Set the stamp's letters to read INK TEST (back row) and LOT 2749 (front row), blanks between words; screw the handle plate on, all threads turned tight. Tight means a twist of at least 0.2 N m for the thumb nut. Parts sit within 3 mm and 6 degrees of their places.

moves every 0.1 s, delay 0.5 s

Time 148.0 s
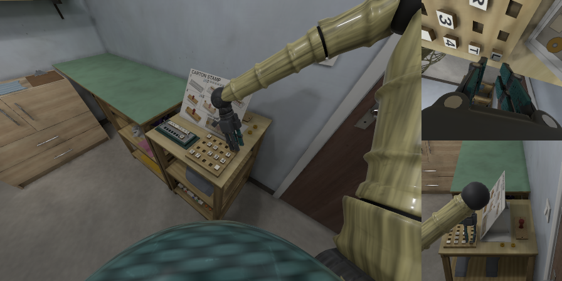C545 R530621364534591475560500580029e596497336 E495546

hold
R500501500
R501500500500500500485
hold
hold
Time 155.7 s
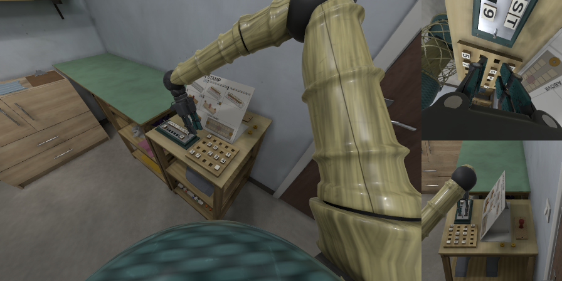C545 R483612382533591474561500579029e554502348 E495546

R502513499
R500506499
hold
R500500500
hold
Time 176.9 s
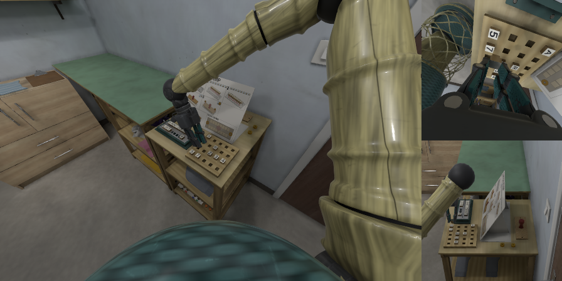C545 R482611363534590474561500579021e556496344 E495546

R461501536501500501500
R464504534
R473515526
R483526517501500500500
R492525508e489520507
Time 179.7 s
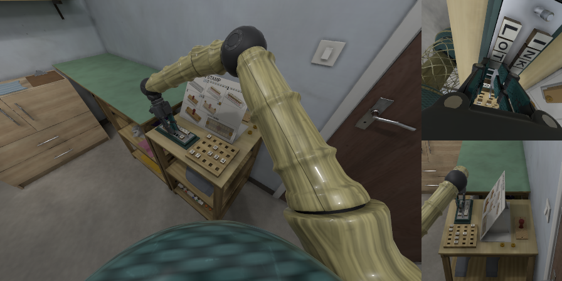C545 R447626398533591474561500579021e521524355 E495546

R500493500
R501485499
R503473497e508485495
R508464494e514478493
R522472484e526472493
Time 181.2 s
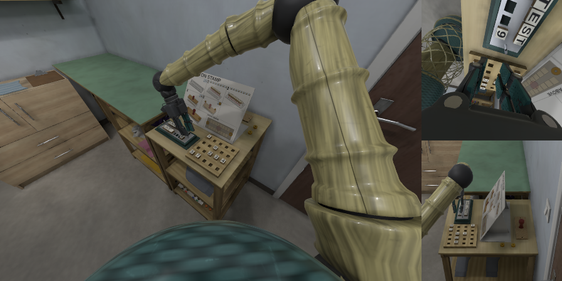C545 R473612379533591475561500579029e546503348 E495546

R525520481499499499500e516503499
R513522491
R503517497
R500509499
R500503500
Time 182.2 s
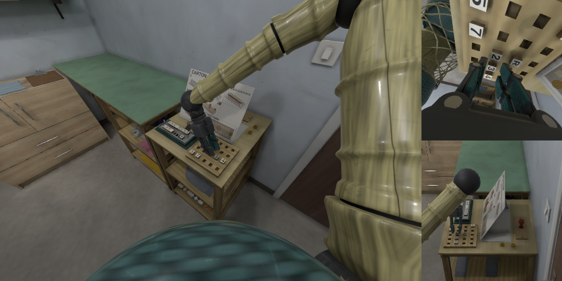C545 R501621357534591474560500580029e571495342 E495546

R500510501
R499513501
R499511500
R500507499
R500503499
hold
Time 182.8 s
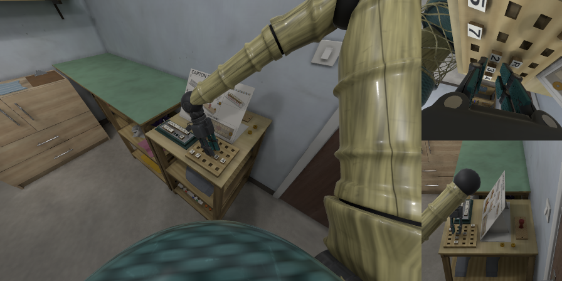C545 R501623358534591474560500580029e571496342 E495546

R500500500500500500485
hold
hold
hold
hold
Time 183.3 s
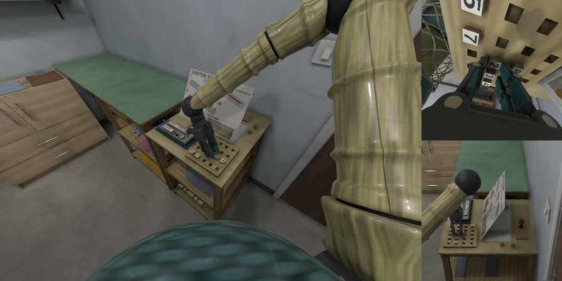C545 R501627358534591474560500580029e569498344 E495546

R499498500
R499496500500500500490e504500500
R500489500
R500482500
R497470502
R491463506e504486489
R478472515500500500500e490496499
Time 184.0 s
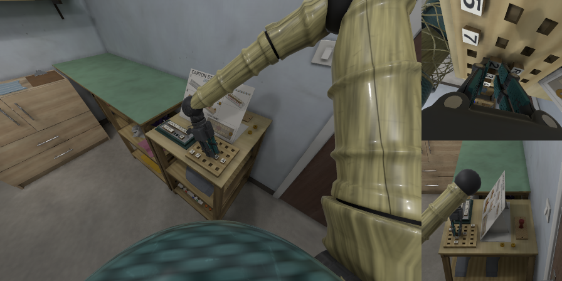C545 R501627358534591474560500580021e569498344 E495546

R465487525e473506509
R457497531e463513514
R456500531e461516514
R458500531e461516513
R458500531e461517512
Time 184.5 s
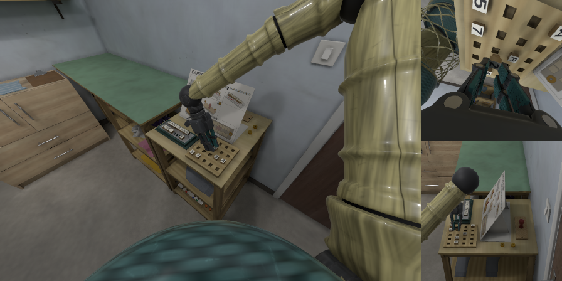C545 R499615359533591475560500580021e572493340 E495546

R456501531e461519511
R457502530501501500500e460522510
R458502530e460523508
R460504529e461524507
R469515522
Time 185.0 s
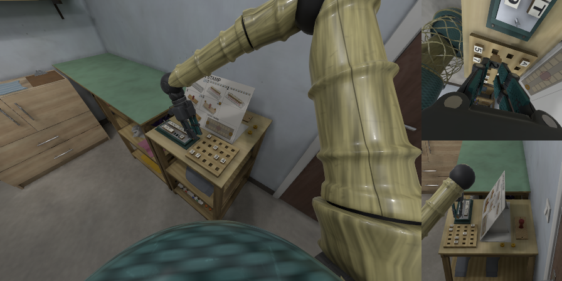C545 R479611375534590474560500580021e554499346 E495546

R481526513
R492525506
R498517502
R500508500
hold
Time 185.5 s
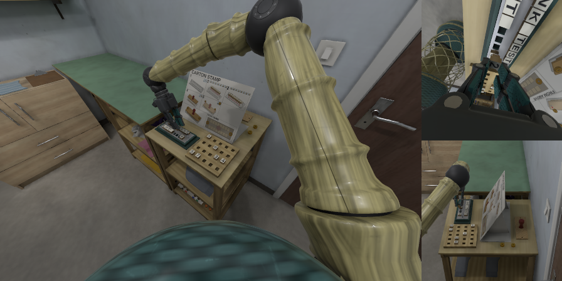C545 R456611391534590473561500579021e532511352 E495546

R500500500
hold
hold
R500501500
R500503500
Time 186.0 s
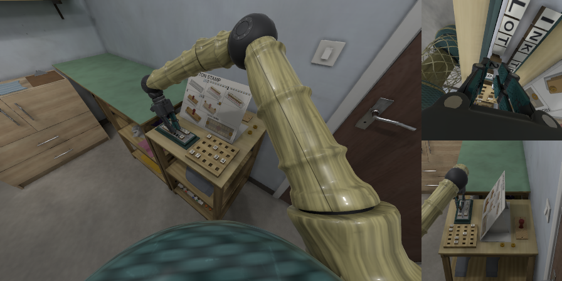C545 R451621395534591474561500579021e525519354 E495546

R500504500
R499504499
R500504499
R500504500
R500504500
R500505500e502505503
R500505500
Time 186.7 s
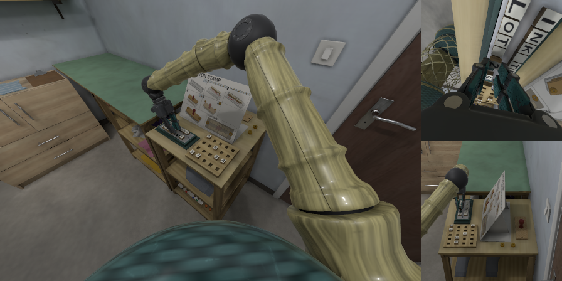C545 R451623395533591474561500579021e525519354 E495546

R500504500
R500503499
hold
hold
hold
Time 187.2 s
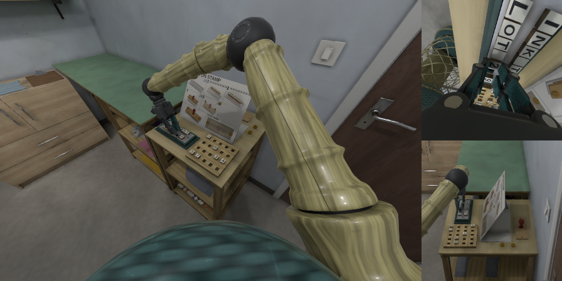C545 R451625395534591474561500579021e525521355 E495546

R500500500
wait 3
R500500500500500500510
R500500500500500500508
hold
hold
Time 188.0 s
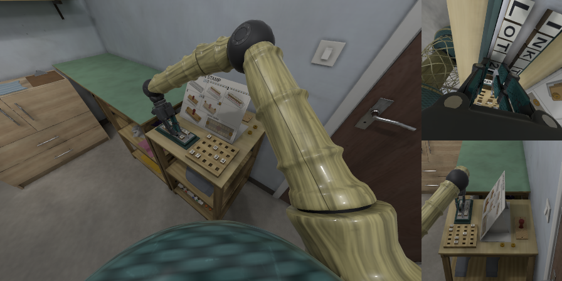C545 R451626395533591474561500579021e525522355 E495546

R500497500
R500492500
R500483499
R502471496
R509466489e516476492
R521476476e528473492
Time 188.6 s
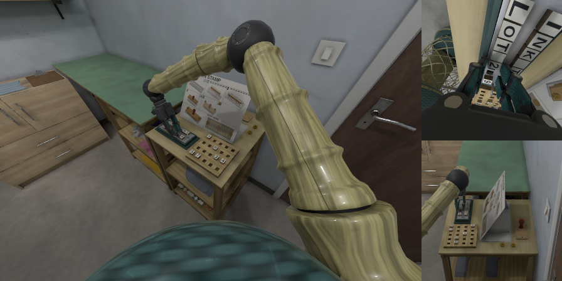C545 R451626395533591474561500579029e525522355 E495546

R532490465e535472491
R536497460e537473489
R536499459499499500500e536476489
R536499459e535478489
R536500460e534480488
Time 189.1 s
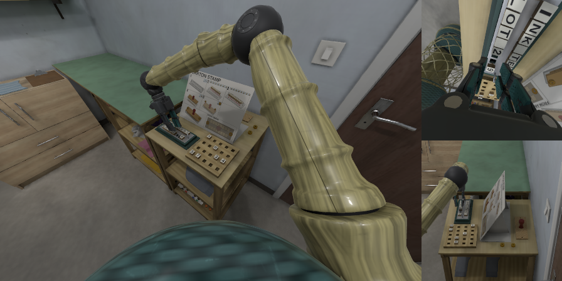C545 R453615393533591474561500579029e528514352 E495546

R537500460e534481487
R534504463e529486489
R527514470e520495496
R517522480e509503502
R507521491e500507505
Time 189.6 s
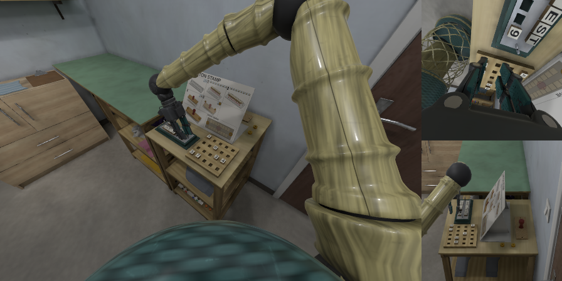C545 R471612372533591475560500580029e547500346 E495546

R502514498e497506505
R500506499e498504503
R500502500
hold
hold
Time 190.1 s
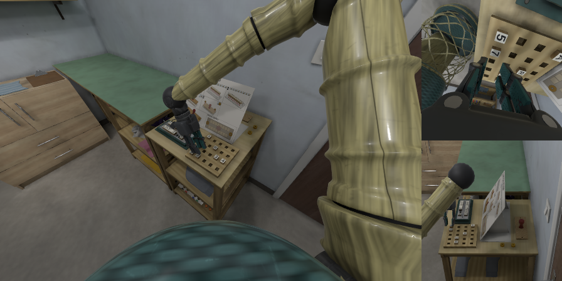C545 R486618355533591475560500580029e560494342 E495546

hold
R500502500
R500506500
R499510500
R499513500
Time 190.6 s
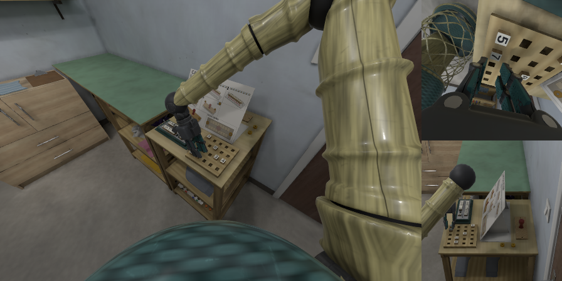C545 R487621354533591474560500580029e559496344 E495546

R499511500
R500507500
R500503500
R500501500
R500500500500500500485
hold
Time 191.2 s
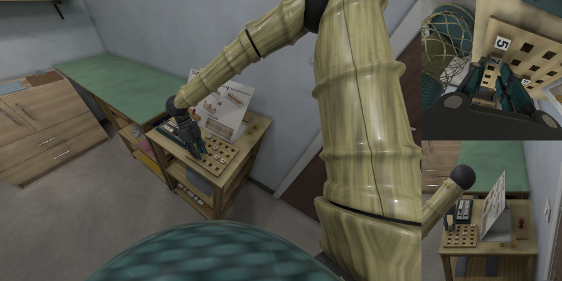C545 R487625354534591474560500580029e558498345 E495546

hold
hold
hold
R500499500
R500496500500500500490
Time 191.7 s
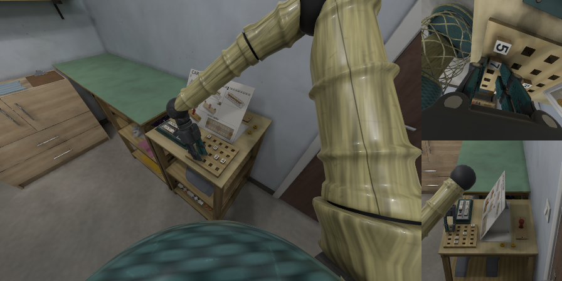C545 R486627354534591474560500580028e557499346 E495546

R500489500
R500482500e506492494
R498470502e508488491
R494463506e506487490
R483472519e493496497
R473486531e479508506
R467497538e471515512
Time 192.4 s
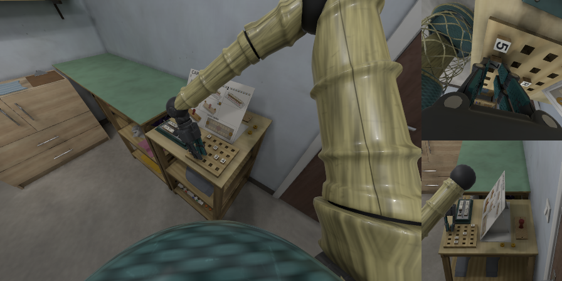C545 R487625354533591474560500580021e557498345 E495546

R466500539e468518513
R466501538501500500500e468520512
R466501538e467521511
R466502539e467522511
R468506537501501500500e467524510
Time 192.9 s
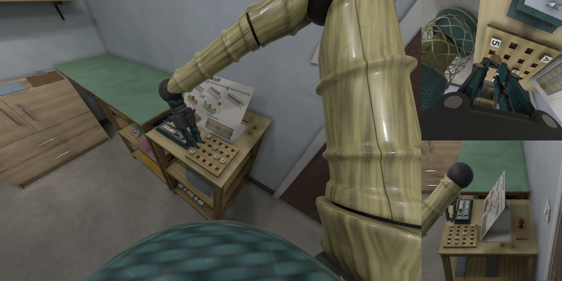C545 R480611362533591474560501580021e556495343 E495546

R476517527e474524509
R486526515e482523509
R494524507
R498517502
R499508500
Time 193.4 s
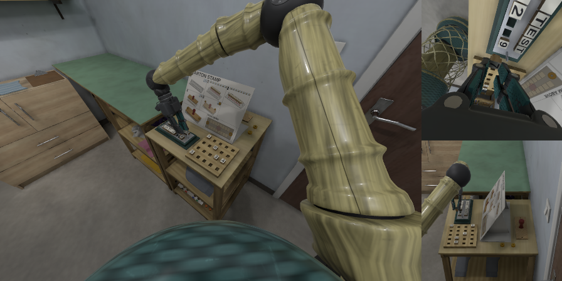C545 R462611383534590474561501579021e539506350 E495546

R500503499
hold
hold
hold
R499502500
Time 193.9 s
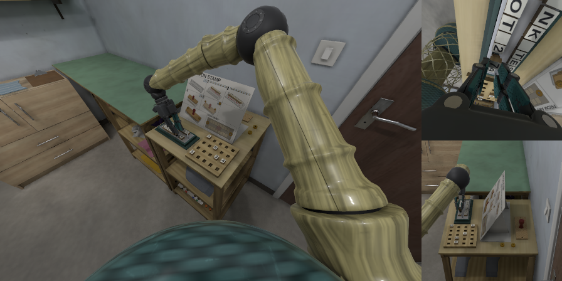C545 R455621392533591474562500579021e530516354 E495546

R499504500
R500505500
R500504500
R500504500
R500504500
R500504500
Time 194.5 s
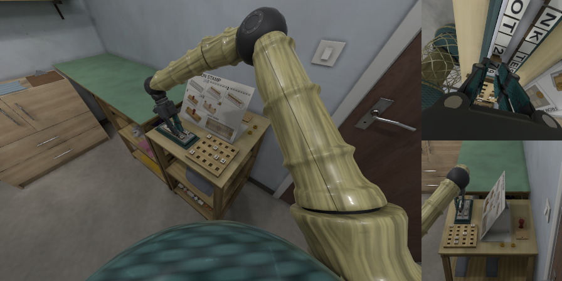C545 R455622392533591474561500579021e529517354 E495546

R500504500
R500504500
R500504500
hold
hold
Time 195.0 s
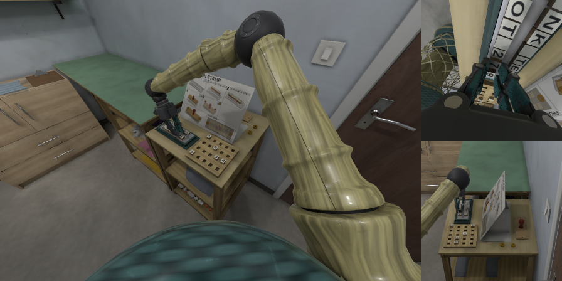C545 R455624392533591474561500579021e529518354 E495546

R500500500
hold
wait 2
R500500500500500500510
R500500500500500500508
hold
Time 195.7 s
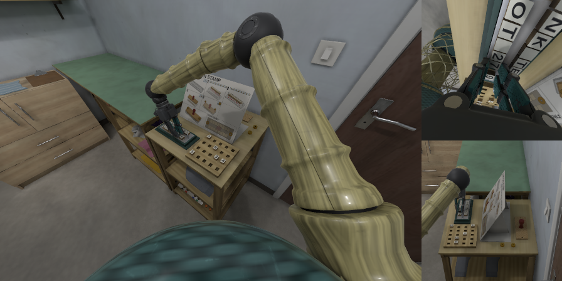C545 R455626392533591474561500579021e528518355 E495546

hold
R500498500
R500493500
R501484499
R502470498
R509466493e514479492
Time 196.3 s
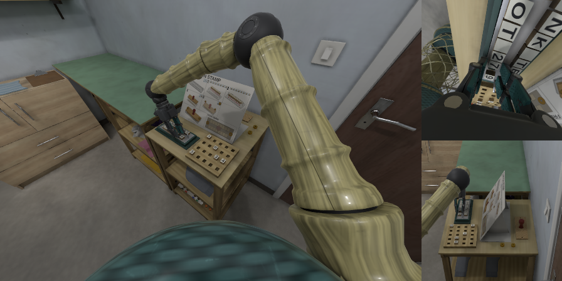C545 R455626392533591474561500579029e528519355 E495546

R523474482e527476492
R537487473499500499500e535475491
R542495470e537477491
R543499469498500499500e537480491
R543500468498499498500e537482490
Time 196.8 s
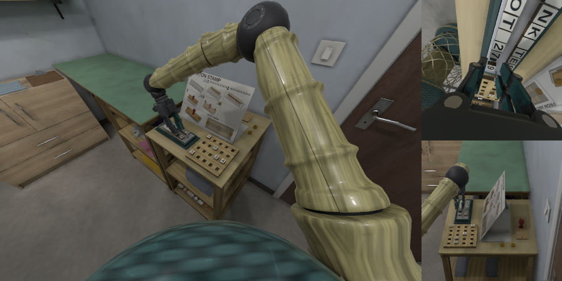C545 R456617391533591474561500579029e530514353 E495546

R544500468e536484489
R544500468498500498500e536485488
R544500468e536486487
R543500468498500498500e535487486
R543499468e535488485
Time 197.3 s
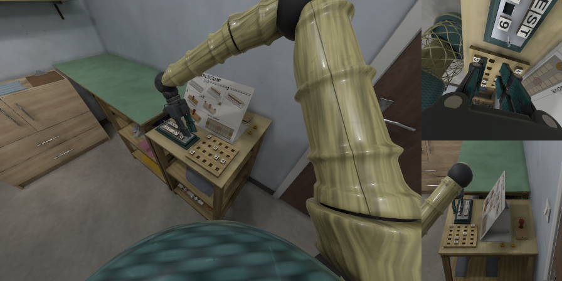C545 R476612376535590474561500579029e548501347 E495546

R543500468498500498500e535489484
R540504471e531492487
R531515478e521500495
R520522486499500499500e509506503
R508521493e500508507
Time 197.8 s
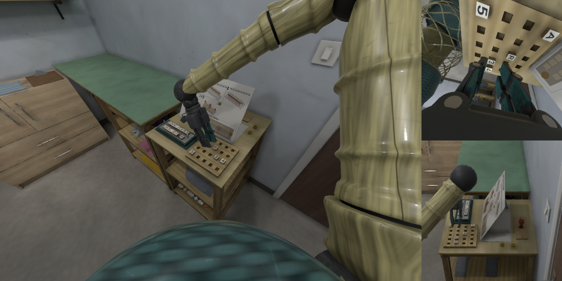C545 R499612359537589472560500580029e568492340 E495546

R502514498e497506506
Re497503503
hold
hold
hold
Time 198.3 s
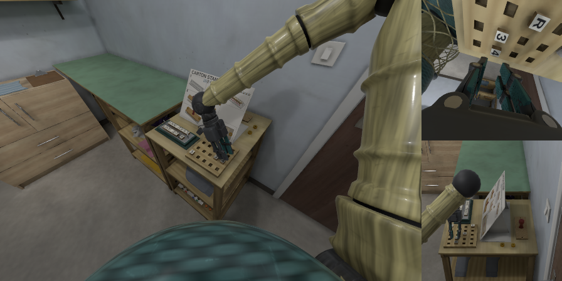C545 R516618347538588471560500580029e581490335 E495546

R499503500
R499506499
R499510499
R499513500
R500512500
R500508500
